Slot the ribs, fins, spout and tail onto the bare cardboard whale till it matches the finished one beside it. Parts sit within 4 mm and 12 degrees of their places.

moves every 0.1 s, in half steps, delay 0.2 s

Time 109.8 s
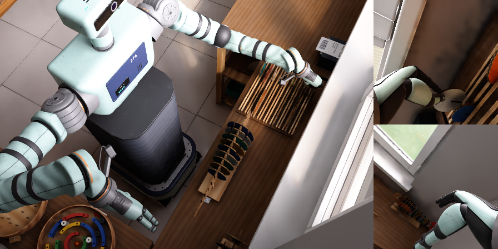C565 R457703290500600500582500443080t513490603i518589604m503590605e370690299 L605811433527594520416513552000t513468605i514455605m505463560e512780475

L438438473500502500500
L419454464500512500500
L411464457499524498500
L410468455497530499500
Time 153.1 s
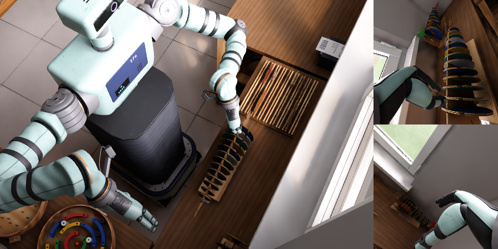C565 R457703290500600500582500443080t513490603i518589604m503590605e370690299 L527789384525596511475496597005t513473605i513448606m505463562e524765472

L556512590505464501500
L555520588506464499500
L553532585504466500500
L551540584504466500500
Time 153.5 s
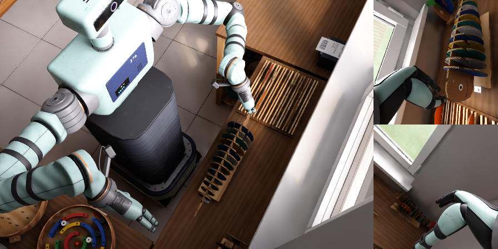C565 R457703290500600500582500443080t513490603i518589604m503590605e370690299 L539792404520596520450492586005t513473605i513448606m505463562e522761488

L550542582504466500500
L551542581504468500500
L551542581504468500500
L550542582504468500500
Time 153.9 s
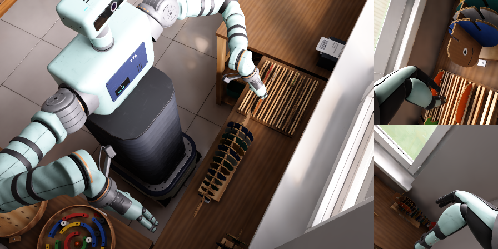C565 R457703290500600500582500443080t513490603i518589604m503590605e370690299 L550801422513595527430490571005t513473605i513448606m505463562e516759501

L550542582504468500500
L549542580504468500500
L548540579502476499500
L544540572502484499500
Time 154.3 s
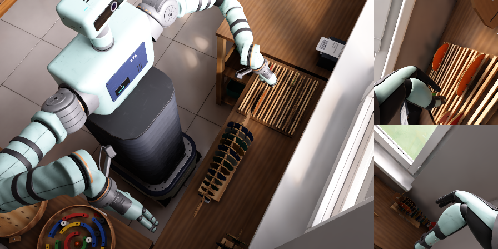C565 R457703290500600500582500443080t513490603i518589604m503590605e370690299 L561811441505594532415487551005t513473605i513448606m505463562e512757507

L533536557502492499500
L522530538
L511516519
hold
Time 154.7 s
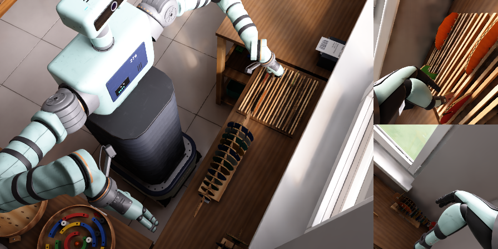C565 R457703290500600500582500443080t513490603i518589604m503590605e370690299 L568820453503594533412487545005t513473605i513448606m505463562e509757511

hold
hold
hold
hold
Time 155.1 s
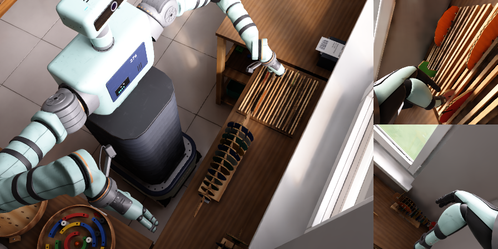C565 R457703290500600500582500443080t513490603i518589604m503590605e370690299 L569820454503594533412487545005t513473605i513448606m505463562e508757511

hold
L499496498
hold
L497498499
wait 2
L498508501t500494500i500506500
L497518499501498502500
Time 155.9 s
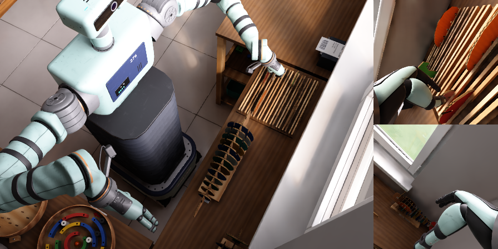C565 R457703290500600500582500443080t513490603i518589604m503590605e370690299 L569820453503594533412487545005t513473605i513448606m505463562e509757511

L498518501t500494500i501507500
L499512503t500494500i501506499
L498504504t500498499i500503499
Lt501496498i501504498m500500499
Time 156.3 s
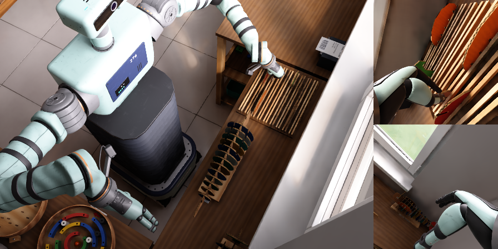C565 R457703290500600500582500443080t513490603i518589604m503590605e370690299 L569824454502594534411486544000t513468605i514453606m505463562e508760510

L498482501m500500498
L500464500m500500497
L496444498t500496499
L492430491
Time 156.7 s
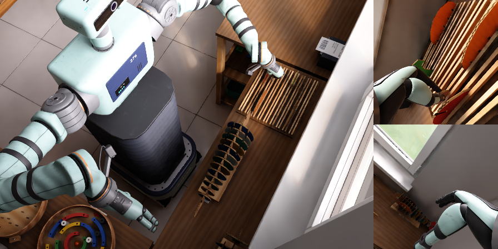C565 R457703290500600500582500443080t513490603i518589604m503590605e370690299 L569822454502594534411486544000t513468604i514454605m505463561e509758510

L479428468
L463434443500504500500
L454444427500514500500
L450452421497524499500
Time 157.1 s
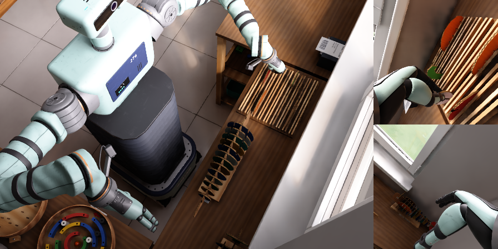C565 R457703290500600500582500443080t513490603i518589604m503590605e370690299 L566808449503594534411487545000t513468605i514454605m505463559e512753510

L447456420497530499500
L447456420498532501500
L447456420498532501500
L448456422497530499500
